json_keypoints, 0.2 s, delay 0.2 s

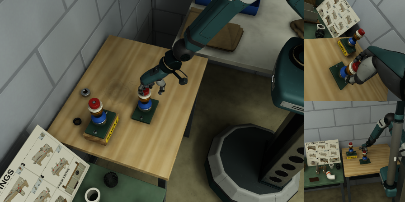R 562 262 163, -1 -1 -100, 90 44 -1, 34, tips 15 14 124, 15 83 126, 7 43 74. Camera 300 850 1031, 23 -52 -82, -92 -39 -2
{"arm": {"points": [562.5, 263.2, 283.1, 537.5, 250.5, 163.3, 585.9, 274.3, 162.8], "thumb": [14.9, 14.3, 124.0], "index": [14.7, 83.2, 126.1], "middle": [6.6, 43.2, 74.4]}}

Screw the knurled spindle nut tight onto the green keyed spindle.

{"arm": {"points": [566.1, 257.3, 296.7, 541.5, 245.5, 176.7, 591.0, 269.3, 176.7], "thumb": [15.0, 15.1, 124.0], "index": [12.9, 83.9, 124.9], "middle": [6.5, 43.5, 74.0]}}
